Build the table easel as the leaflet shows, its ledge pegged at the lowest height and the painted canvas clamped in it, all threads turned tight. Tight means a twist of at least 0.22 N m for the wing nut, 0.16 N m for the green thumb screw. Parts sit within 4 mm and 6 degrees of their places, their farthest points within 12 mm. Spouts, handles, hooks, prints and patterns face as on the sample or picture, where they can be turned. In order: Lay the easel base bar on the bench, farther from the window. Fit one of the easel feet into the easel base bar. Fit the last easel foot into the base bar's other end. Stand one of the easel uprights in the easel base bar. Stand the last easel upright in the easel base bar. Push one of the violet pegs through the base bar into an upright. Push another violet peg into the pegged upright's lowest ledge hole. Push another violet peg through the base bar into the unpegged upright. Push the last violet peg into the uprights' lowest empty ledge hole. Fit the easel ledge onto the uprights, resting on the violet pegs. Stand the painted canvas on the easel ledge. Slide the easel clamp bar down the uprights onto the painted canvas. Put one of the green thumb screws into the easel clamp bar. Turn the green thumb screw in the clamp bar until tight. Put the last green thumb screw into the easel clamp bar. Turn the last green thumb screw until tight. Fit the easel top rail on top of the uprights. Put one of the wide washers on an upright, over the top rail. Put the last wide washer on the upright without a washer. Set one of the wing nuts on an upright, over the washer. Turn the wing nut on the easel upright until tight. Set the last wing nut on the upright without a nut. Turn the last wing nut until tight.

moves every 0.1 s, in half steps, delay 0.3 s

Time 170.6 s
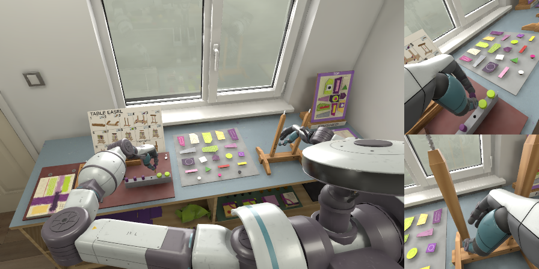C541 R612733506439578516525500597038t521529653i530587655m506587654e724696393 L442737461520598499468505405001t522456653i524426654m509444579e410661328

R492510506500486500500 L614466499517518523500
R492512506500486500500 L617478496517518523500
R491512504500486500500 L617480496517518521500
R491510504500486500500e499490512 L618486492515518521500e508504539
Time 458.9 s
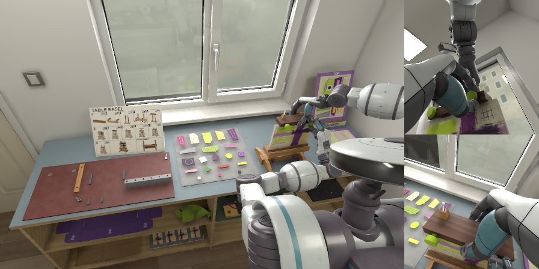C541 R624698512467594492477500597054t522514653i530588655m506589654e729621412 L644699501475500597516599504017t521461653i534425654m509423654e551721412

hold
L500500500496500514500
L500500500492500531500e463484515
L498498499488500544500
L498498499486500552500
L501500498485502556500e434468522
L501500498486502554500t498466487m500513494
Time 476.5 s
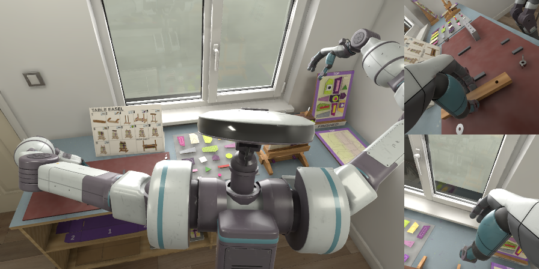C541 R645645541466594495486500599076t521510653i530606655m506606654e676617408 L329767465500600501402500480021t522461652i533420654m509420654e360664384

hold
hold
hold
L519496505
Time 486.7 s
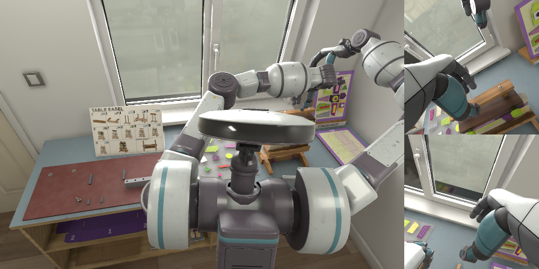C541 R645645541466594495486500599076t521510653i530606655m506606654e676617408 L623675511500600501524501403036t522470653i533414654m509414654e516625456

L500498500
hold
hold
hold
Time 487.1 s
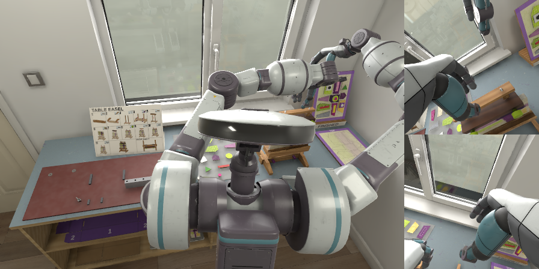C541 R645645541466594495486500599076t521510653i530606655m506606654e676617407 L623672510500600501524501403036t522470653i533414654m509414654e516624455

Lt500505501i500493502m500504498
Lt499518502i496479503m499520484
Lt500529501i493467501m499528464
Lt500537498i493469498m499523452
Lt501528496i493477495m501511458
Lt500516497i494488496m501503480
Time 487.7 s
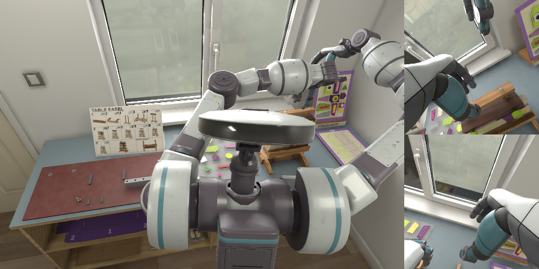C541 R645645541466594495486500599076t521510653i530606655m506606654e676617408 L623672510500600501524501403042t521476654i533406657m508421650e516624455

Lm501503491
Lm500501495
hold
hold
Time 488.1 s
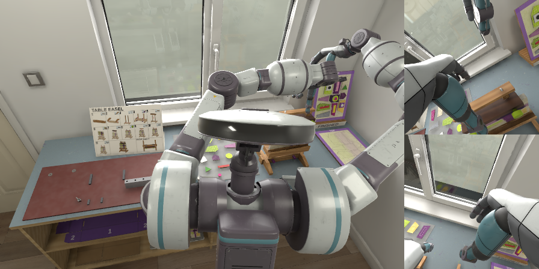C541 R645645541466594495486500599076t521510653i530606655m506606654e676617408 L623672510500600501524501403084t522513652i523372653m508445598e516624455

hold
L486504498i500505502
L468510496500502500500t500496501i500511502e461498514
L446516494t500493502i500514502e437494520
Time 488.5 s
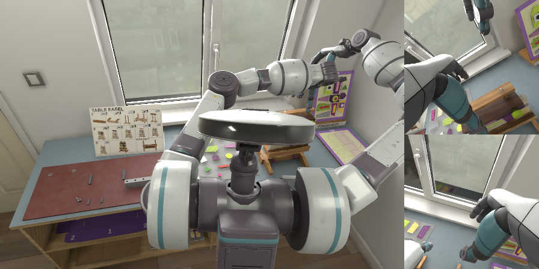C541 R645645541466594495486500599076t521510653i530606655m506606654e676617408 L623672510500600501524501403085t521514652i521371653m508446593e516624455

L429520494500504500500t500490501i500513500
L423522492498504499500t500489501i500510500
L427524493498504499500t500489500i500510500
L443518495498504499500t500490499i500511495
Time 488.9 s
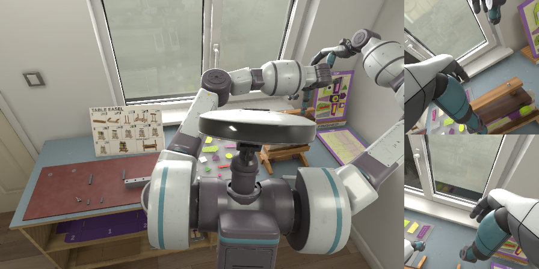C541 R645645541466594495486500599076t521510653i530606655m506606654e676616407 L615674509500600502522502403074t521509653i521383655m508446593e509623458

L462514496t500491499i501511489
L482506497t500491499i502510484
Lt500491495i503509486e496490499
Lt501489487i502509491
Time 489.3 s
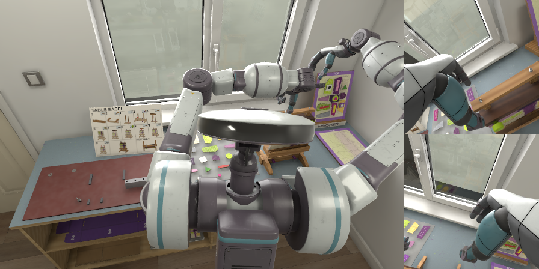C541 R644645541466594495486500599076t521510653i530606655m506606654e676616407 L602678508501600502519501402053t522495653i521398652m508446593e493625462

Lt503489481i502509496
L500500500t502491485i501502499
Lt501492492i501503500
Lt500491498i500502500
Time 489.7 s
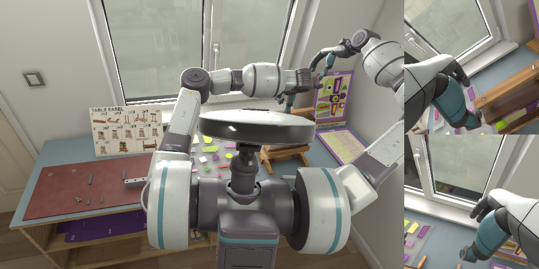C541 R645645541466594495486500599076t521510653i530606655m506606654e676617407 L600679508501600501519501402033t523482645i525411636m508446593e490625463

Lt500501503m500500499
Lt500500501i500505498m501500497
Lt500500499i500501500m501500500
L496502499t500496497m500500501
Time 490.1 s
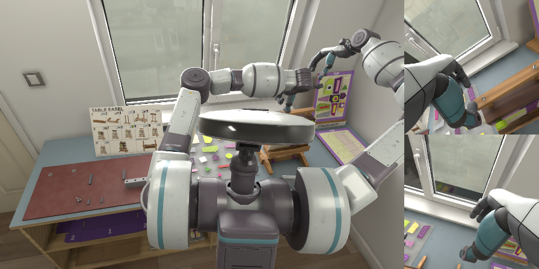C541 R645645541466594495486500599076t521510653i530606655m506606654e676617408 L600679508501600501519501402020t524471634i526415635m508446593e490625463

L478506498500502500500t500495498i500502500m500500501
L453512498499504502500t500498500i500499501m500500501
L421520495500504500500t500499500i500501500
L398528495500506500500t500499500i500498500e390512508
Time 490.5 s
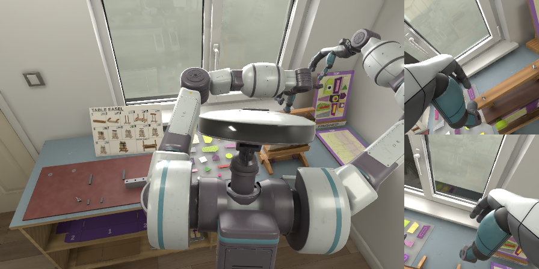C541 R645645541466594495486500599076t521510653i530606655m506606654e676616407 L599679508501600501519501402018t524469633i526417635m509446592e488625463

L379532495498506499500e373514503
L371532495498506501500e369514496
L369532496498506501500e364520489
L372530499498506499500e369514479
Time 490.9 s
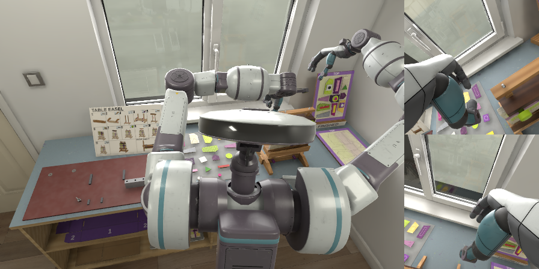C541 R645645541466594495486500599076t521510653i530606655m506606654e676617408 L580684507501600502515502401016t524468633i526416635m509446593e468627464

L372532499498506499500e371516472
L370532498498506501500e371520465
L368534500498506501500e375522458
L369532500498506501500e375522450
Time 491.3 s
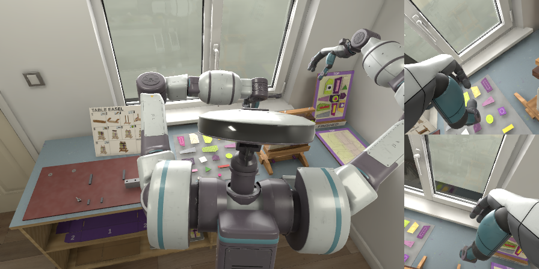C541 R645645541466594495486500599076t521510653i530606655m506606654e676617407 L556690506501600501511501401016t524467633i526416635m509446593e447630462

L371526503500506500500e377516440
L369532500498506499500e385524436
L369532500498506499500e387522428
L371530501500506500500e391522421
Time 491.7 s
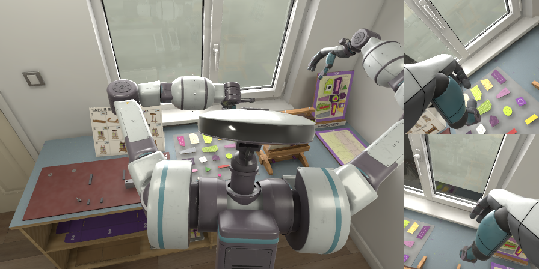C541 R645644541466594496486500599076t521510653i530606655m506606654e676616407 L529696506500600501506501400016t524467633i526416635m509446593e420634453

L371528503500506500500e400518417
L369532500499506502500e403520412
L370534498498506501500e412522410
L371528501500506500500e418518406
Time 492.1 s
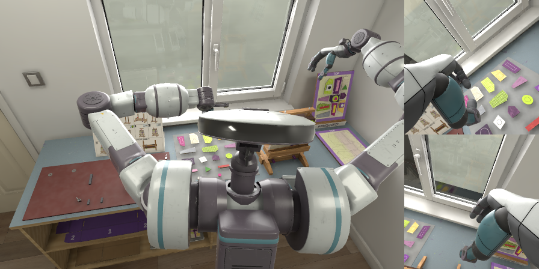C541 R645644541466594496486500599076t521510653i530606655m506606654e676616407 L499703507501600501501501400016t524467633i526416635m509446593e391640434

L371530501500506500500e428518406
L370532498500504500500e434516406
L372530499500504500500e440514405
L371536496498506499500e450516410
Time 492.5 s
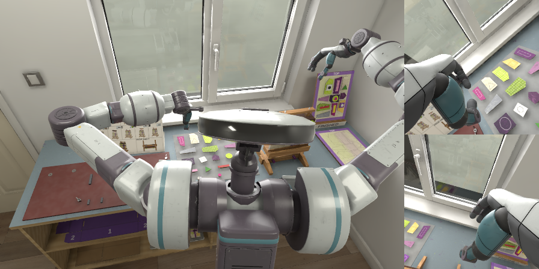C541 R645645541466594495486500599076t521510653i530606655m506606654e676617408 L472711506500600500497500400016t524467633i526416635m509446593e374644415

L370530498500506500500e454512409
L371534495500504500500e459512413
L371534495500504500500e467512421
L373534493500506500500e474510427
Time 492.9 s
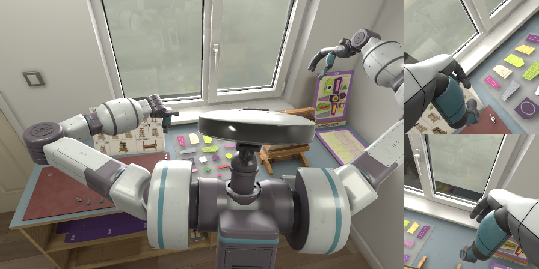C541 R645644541466594495486500599076t521510653i530606655m506606654e676617407 L448716506500600500493500400016t524467633i526416635m509446593e365646400

L372534493e477508430
L372538491500504500500e482506437
L373542487500504500500
L375536489500506500500
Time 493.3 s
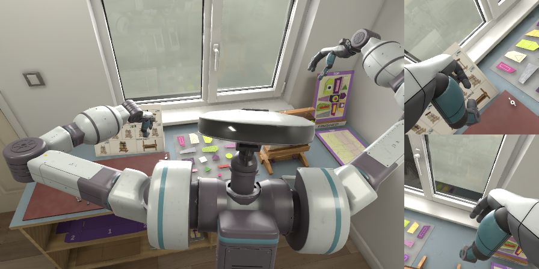C541 R645644541466594496486500599076t521510653i530606655m506606654e676616407 L418724505500600500489500401016t524467633i526416635m509446593e357649380

L374538485500506500500
L374540483
L375542479502504501500
L376544477
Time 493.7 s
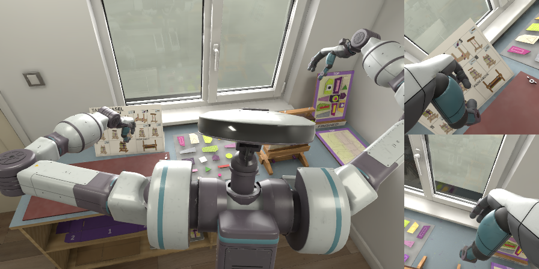C541 R645645541466594495486500599076t521510653i530606655m506606654e676617407 L392732502501600500485500401016t524467633i526416635m509446593e355650370

L376544475499504502500
L377546473499504502500
L380548470500506500500
L381550466
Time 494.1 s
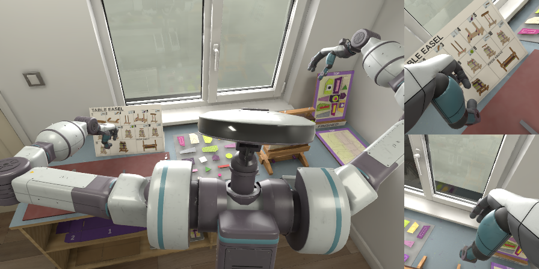C541 R645645541466594495486500599076t521510653i530606655m506606654e676617407 L369740498501600500483500401016t524467633i526416635m509446593e354651365

L384550463501504502500
L385552459501504502500
L388554455499504502500e502508517
L392556455499504502500
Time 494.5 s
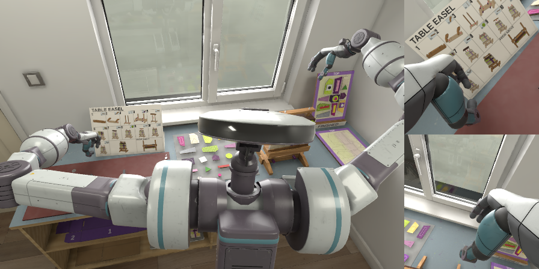C541 R645645541466594495486500599076t521510653i530606655m506606654e676617407 L341751491501600500480500402016t524467633i526416635m509446593e354653363

L404560458
L423566461500502500500
L459560477500502500500
L484548491
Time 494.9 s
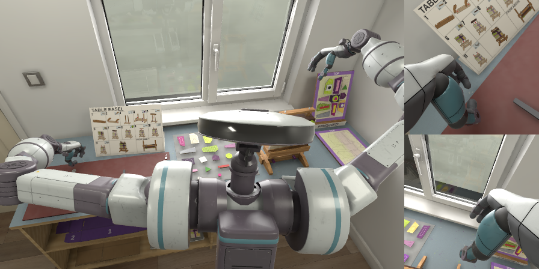C541 R645645541466594495486500599076t521510653i530606655m506606654e676617408 L321761483500600500477501403016t524467633i526416635m509446593e354655366

L498526499
hold
hold
hold
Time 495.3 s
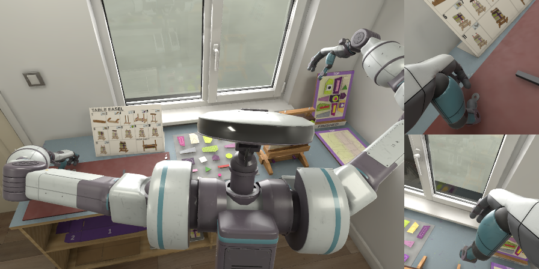C541 R645644541466594495486500599076t521510653i530606655m506606654e676617408 L313773478501600501476501403016t524467633i526416635m509446593e356661372

L500504500
L502508501
L501514502
L501516502e504516501
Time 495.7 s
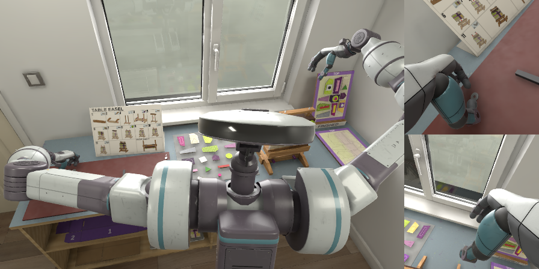C541 R645645541466594495486500599076t521510653i530606655m506606654e676617408 L314773478500600500476501403016t524467633i526416635m509446593e356661373

L500518500
L499516498
hold
hold
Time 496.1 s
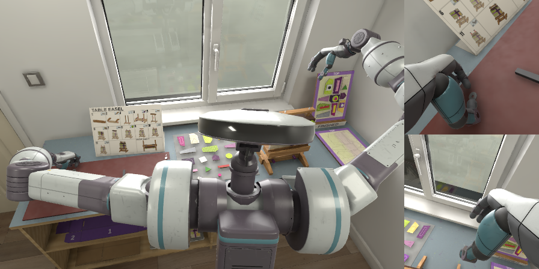C541 R645645541466594495486500599076t521510653i530606655m506606654e676617407 L314776479501600500476500403016t524467633i526416635m509446593e357664374

hold
Lt500497500i500502501
Lt500495500i500504501
hold
Li501504500
Li501505500
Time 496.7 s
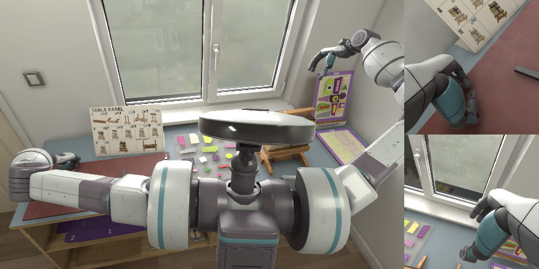C541 R645645541466594495486500599076t521510653i530606655m506606654e676617408 L314777479501600501476501403016t524467633i526416634m509446593e357665374

Lt500499500
Lt500498500i500504501
L500502500t500498500i500504501
Lt500497500i500504501
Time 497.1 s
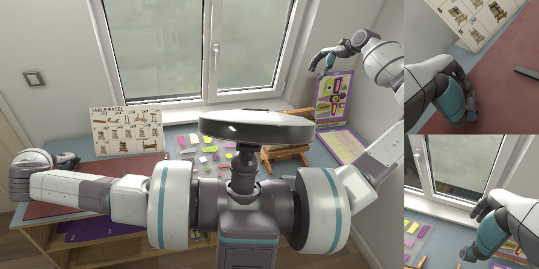C541 R645645541466594495486500599076t521510653i530606655m506606654e676617408 L314777479501600501476501403009t524462633i527422635m509446593e357665374

Lt500501500i500500501
Lt500499499i500501499m500500498
Lm500500496
Lt500497499i500502499
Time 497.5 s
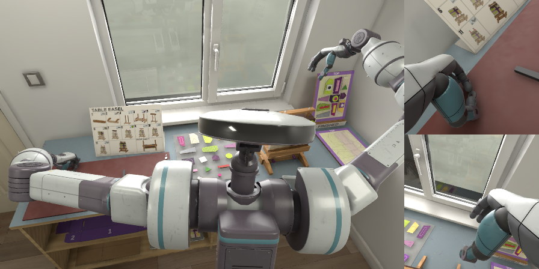C541 R645645541466594495486500599076t521510653i530606655m506606654e676617407 L314777479501600501476501403005t524461633i527426635m509446593e357665374

Lm500500496
Lm500500497
Lm500500497
L500502500
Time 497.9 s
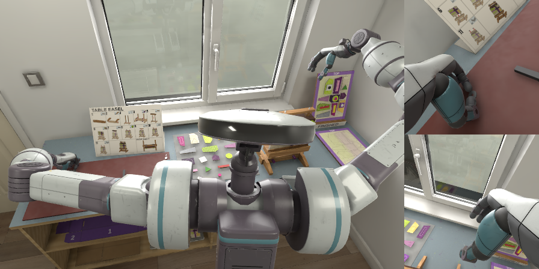C541 R645645541466594495486500599076t521510653i530606655m506606654e676617408 L314777479501600500476501403005t524461633i527426635m509446589e357665374

L500498500
L500490500
L500484500
L500478500501500502500
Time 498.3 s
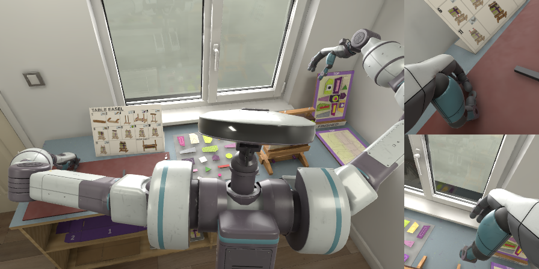C541 R645645541466594495486500599076t521510653i530606655m506606654e676617408 L314777478501600500476501403005t524461633i527426635m509446586e357665374

L500478500
L500480500
L500486500
hold
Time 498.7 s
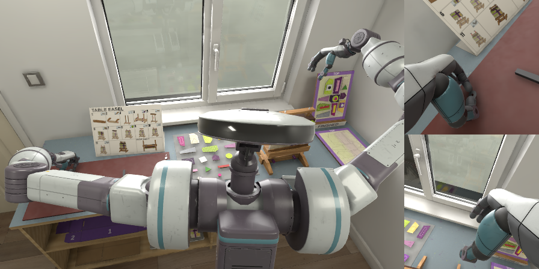C541 R645645541466594495486500599076t521510653i530606655m506606654e676617408 L314774479500600501476501403004t524460633i527426635m509446586e356663372

hold
hold
L519496507
L542490513
L571482521
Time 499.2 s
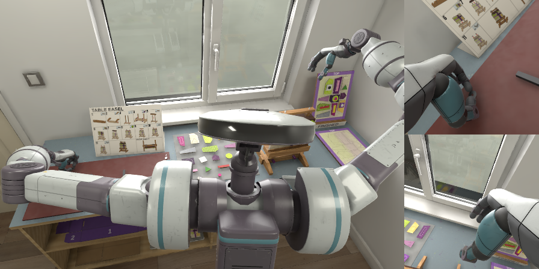C541 R645645541466594495486500599076t521510653i530606655m506606654e676617408 L314771479499600501476501403004t524460633i527426635m509446586e356661371

L592474527
L613468534
L623464535
L629462535
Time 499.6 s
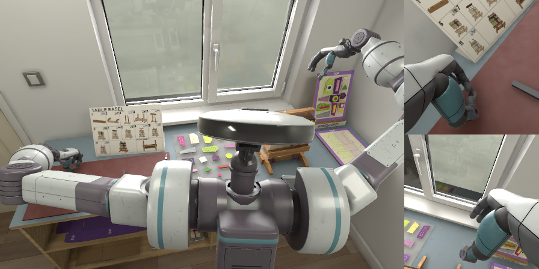C541 R645645541466594495486500599076t521510653i530606655m506606654e676617408 L324769482499600501476501403004t524460633i527426635m509446586e355658367

L630460533
L629460528
L629458528
L628458526
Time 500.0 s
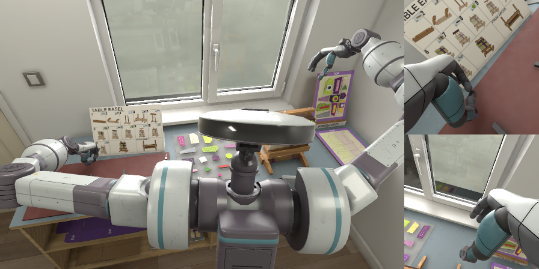C541 R645645541466594495486500599076t521510653i530606655m506606654e676617408 L346762488499600501476501403004t524460633i527426635m509446586e354656364

L628454526499498498500
L628454524
L629452522e506498533
L629454520e507494537
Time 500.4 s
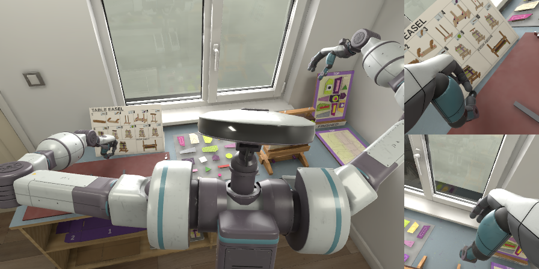C541 R645645541466594495486500599076t521510653i530606655m506606654e676617408 L373754494499600501476501403004t524460633i527426635m509446586e354654364

L629450520
L628452518501500498500
L628448518
L626448515
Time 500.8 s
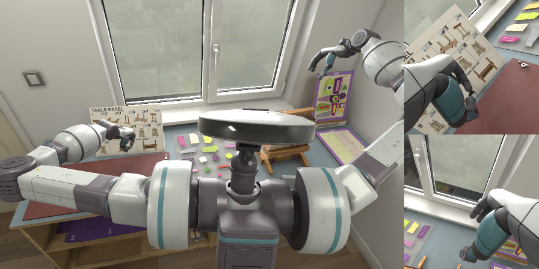C541 R645644541466594495486500599076t521510653i530606655m506606654e676616407 L400744498500600501477500403004t524460633i527426635m509446586e355654370

L626448515e521498568
L627448513e527496576
L629446514500500500500e532496581
L627446511e537492585
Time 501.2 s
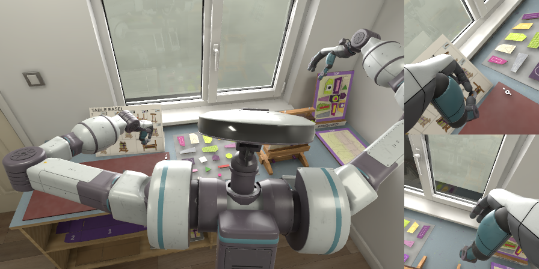C541 R645645541466594495486500599076t521510653i530606655m506606654e676617408 L429732502500600501477501403004t524460633i527426635m509446586e359655385

L626446509
L626444509
L628446507500500500500
L627446507e560484593
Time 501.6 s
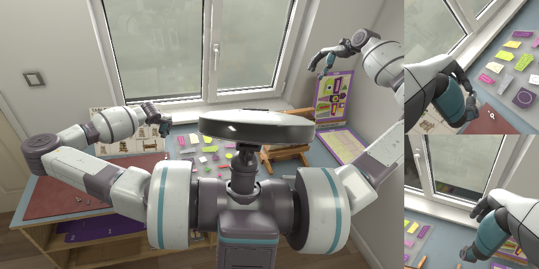C541 R645645541466594495486500599076t521510653i530606655m506606654e676617408 L453722504500600501477501403004t524460633i527426635m509446586e364654397

L627444507e566478592
L627444505500498500500e577476593
L628444503e583476591
L628444503e590474588
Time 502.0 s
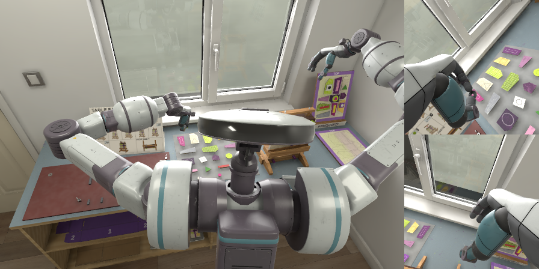C541 R645645541466594495486500599076t521510653i530606655m506606654e676617408 L479711506500600501478501403004t524460633i527426635m509446586e375652416

L628444503e594472583
L628446503e599470578
L628444503502500501500e603464571
L627448499e610468567
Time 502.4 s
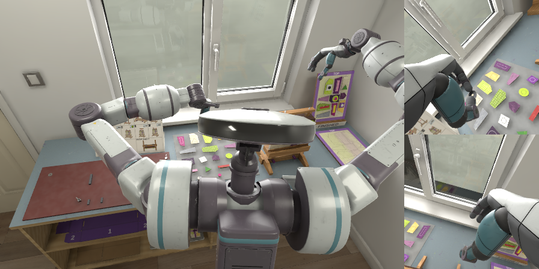C541 R645645541466594495486500599076t521510653i530606655m506606654e676617408 L508697507500600501479500402004t524460633i527426635m509446586e397646439

L629446499e614466560
L629450499e618470554
L631448500e620466547
L629456497500498500500e624468539
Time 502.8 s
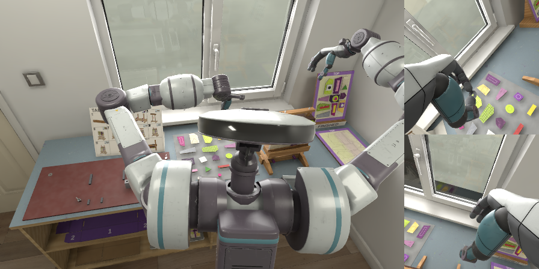C541 R645644541466594495486500599076t521510653i530606655m506606654e676616407 L532687507500600501479501402004t524460633i527426635m509446586e413640450

L631454498e626468532
L633458496e628470524
L634470494e634474517
L635478499e636476509
